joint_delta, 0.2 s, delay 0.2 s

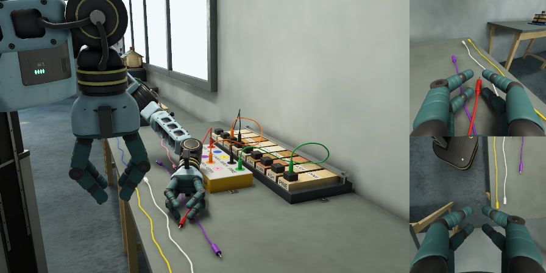R joints 80 75 -75 103 94 -95 3, 442 -365 228, -4 8 -100, 91 42 0, 14, tips 19 -15 131, 19 15 131, -19 15 131, -19 -15 131. L joints 32 27 -66 75 127 -36 -6, 459 -52 32, 12 -94 -32, -99 -13 1, 14, tips 19 15 131, 19 -15 131, -19 -15 131, -19 15 131. Torso joints 742. Base. Camera 649 -774 419, -18 95 -27, 98 18 -2

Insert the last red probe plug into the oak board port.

R500499500498500500499501t500500501i500500500m500501500r500499500 L493492505487499502487499t500500500i500499500m500499500r500500500 B500500500
